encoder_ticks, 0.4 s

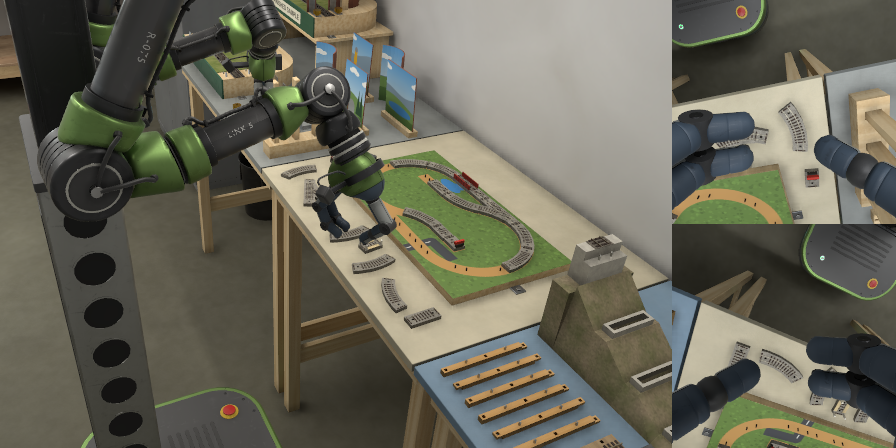R joints -5 -37 140 -36 -85 -118, 261 -270 1047, 0 0 -100, -50 87 0, 28, tips 0 -23 129, 12 22 131, -12 22 131. L joints -5 -26 131 -39 -94 -109, 313 273 1026, 0 1 -100, 29 96 1, 36, tips 0 27 130, 12 -26 131, -12 -26 131. Torso joints 809. Base. Camera -168 -1045 1663, 38 74 -55, 90 -43 4
1994,1627,3644,1641,1083,710,28,0,-23,129,12,22,131,-12,22,131,1994,1756,3535,1599,982,807,36,0,27,130,12,-26,131,-12,-26,131,809,0,0,2048

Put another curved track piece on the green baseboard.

1994,1627,3643,1641,1083,710,27,0,-22,129,12,22,131,-12,22,131,2002,1889,3253,1584,992,1023,36,0,27,130,12,-26,131,-12,-26,131,809,0,0,2048
